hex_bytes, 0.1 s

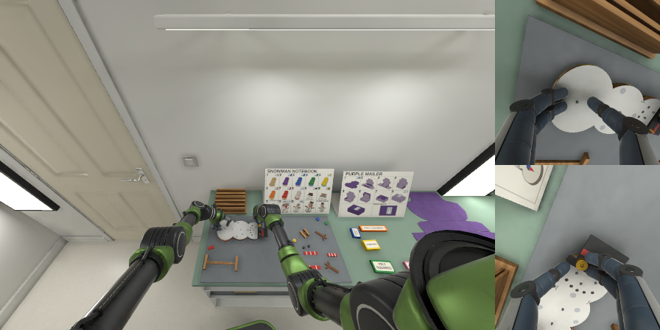R 70 939 506, 0 100 0, 55 0 -83, 22, tips 0 -20 146, 12 19 147, -12 19 147. L -141 941 494, 20 98 5, 95 -21 23, 28, tips 0 23 145, 12 -22 147, -12 -22 146. Base. Camera 1849, 0 68 73, 100 0 0

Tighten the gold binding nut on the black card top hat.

82F8517A67FF7FF78ED368007EE7FF800814800800815802800800800800800800BFF800800800800800800800800800800800800
